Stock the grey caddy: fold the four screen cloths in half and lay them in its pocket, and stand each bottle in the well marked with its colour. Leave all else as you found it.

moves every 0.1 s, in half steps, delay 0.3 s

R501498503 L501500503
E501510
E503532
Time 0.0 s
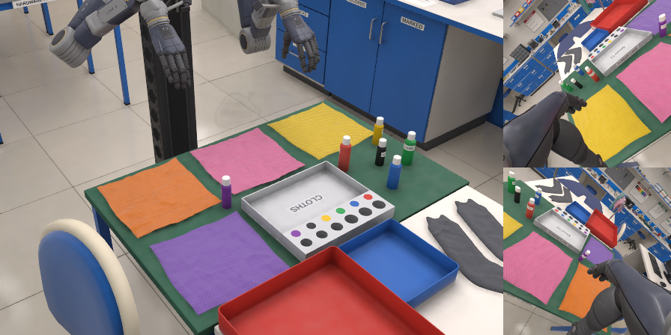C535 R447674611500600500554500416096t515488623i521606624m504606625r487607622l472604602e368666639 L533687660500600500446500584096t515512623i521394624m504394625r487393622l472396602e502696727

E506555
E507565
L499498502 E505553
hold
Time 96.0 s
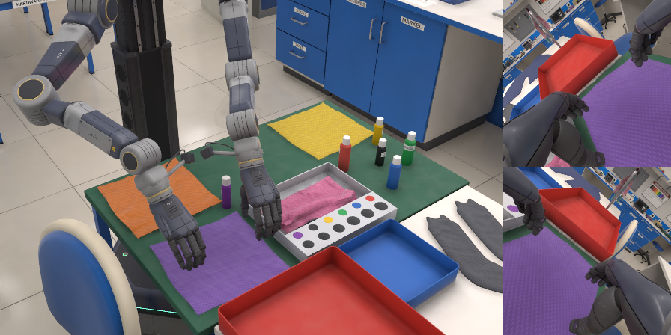C535 R463723487504600502565499424075t515502625i521592626m504592625r487592622l472594607e376658544 L500723511496600496458502591076t515499624i521408626m504408625r488407622l472406607e493678616

R494518491 L493516493
R493522493 L495520494500502500500
R493524495 L498522496
R498524499500502497500 L498522499
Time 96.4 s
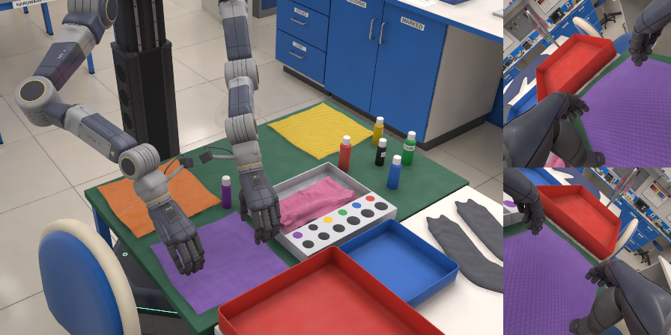C535 R462726485504600502565499424075t515502625i521592626m504592625r487592622l472594607e377659544 L499726509496600496458502591076t515499624i521408626m504408625r488407622l472406607e492676614

R500522500 L499522502
R500520503500500500500 L500520503
R500518503 L500518503
R500514503 L500514503
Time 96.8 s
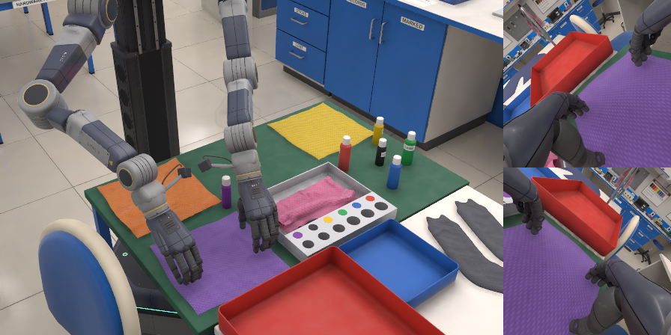C535 R461732484505600502565498424075t515502625i521592626m504592625r487592622l472594607e378662545 L499732508496600496459502591076t515499624i521408626m504408625r488407622l472406607e491674613

R500508503e505498496 L499508504
R499502504 L499504504
R499502504
Lm500499500
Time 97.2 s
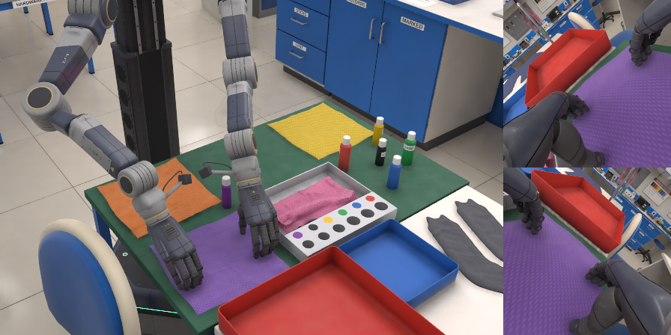C535 R461735484505600502565498424076t515501625i521592626m504592625r487592622l472594607e379663545 L499735508496600496459502591076t515499624i521408626m504408625r488407622l472406607e491674613

hold
Rt500501500i500498500m500498500r500498500l500498501 Lt500499500i500499500m501500500r500503500l500502501
Rt501504500r500495500l500495502 Lt500493500i500502500m500502500r500506500l500505502
Rt501510500i500496500m500497500 L500502503t501488500i500505500m500503500
Rt501516500i500494500m500495500r500496500l500496501 Lt501483500i499508500m500505500
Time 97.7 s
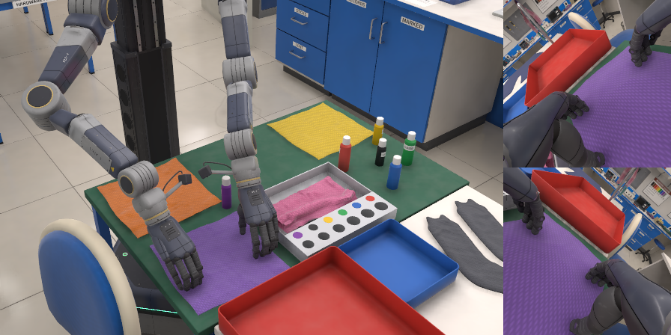C535 R461735484505600502565498424075t515502625i521592626m504592625r487592622l472594607e379662545 L499735508496600496459502591076t515499624i521408626m504408625r488407622l472406607e491674612

Ri500494500r500497500 Lm500506500r500503500l500503500
Rt501512500m500495500r500496500l500497500 Lt500490500i500504500m500505500r500505500l500504500
Rt500508500i500498500m500496500r500495500l500496500 Lt500494500i500503500m500505500r500506500l500506500
Rt500505500m500496500r500495500l500495500 Lt500496500r500505500l500505500
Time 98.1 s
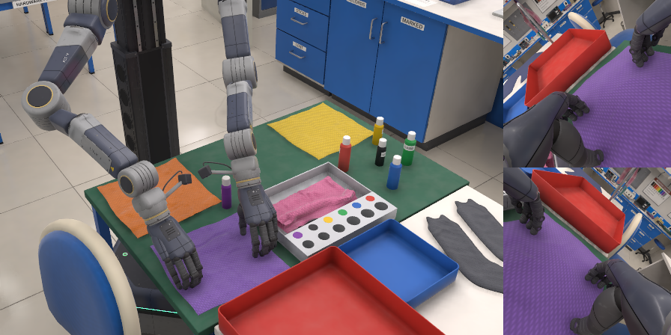C535 R461735484505600502565499424066t515507625i521587626m504589625r487587622l472588609e379662545 L498735508496600496459502591064t515491624i521414626m504411625r488413622l472411609e491674612

Rl500497500 Lt500497500i500501500
Rt500503500i500501500m500499500r500501500l500501500 L502504504t500499500i500499500m500501500r500499500l500499500
Rt500499500i500503500m500502500r500505500l501503500 Lt500502500i500496500m500497500r500495500l500495500
Rt500497500i500504500m500504500r500507500l500507500 Lt500505500i500494500m500496500r500492500l501494500
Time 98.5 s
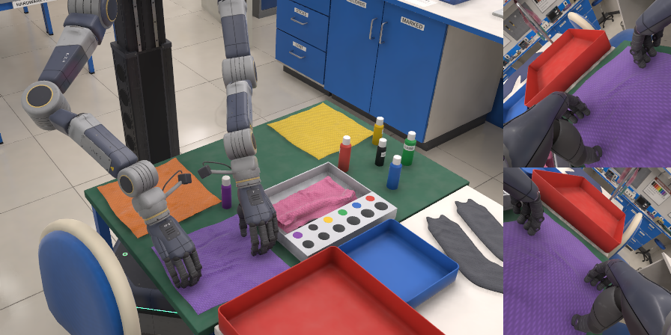C535 R461735484505600502565499424060t515509625i521584626m504585625r487581622l472583609e379662545 L498735508496600496459501591057t515489625i521418626m504416625r488420622l472419609e491674612

Rr500506500 Lt500506500m500496500l500493499
Rt500497500m500504500 Lt500506500
Rl500501500 Lt500507500
Rm501502500
